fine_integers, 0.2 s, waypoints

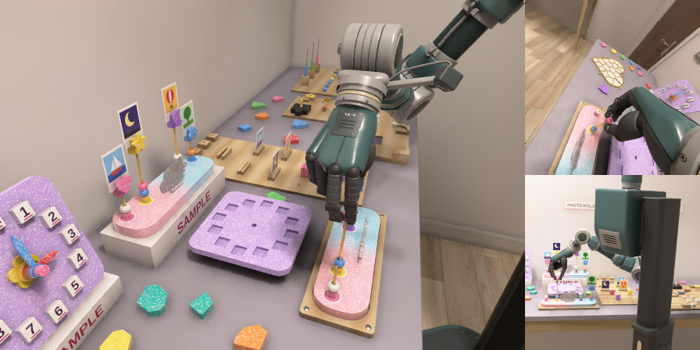R 460 25 960, -4 7 -100, 69 72 2, 8, tips 15 35 125, 24 57 126, 6 58 125, -10 43 56, -22 42 51. Base. Camera 669 381 1255, -20 -83 -52, -97 23 1
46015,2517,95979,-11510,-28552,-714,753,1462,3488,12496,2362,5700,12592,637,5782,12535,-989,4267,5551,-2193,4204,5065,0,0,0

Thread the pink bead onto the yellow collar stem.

46021,2466,93345,-11510,-28551,-702,0,1580,4478,12182,2224,5063,12383,617,5338,12353,-1000,4289,5521,-2156,4204,5066,-4,-5,-1
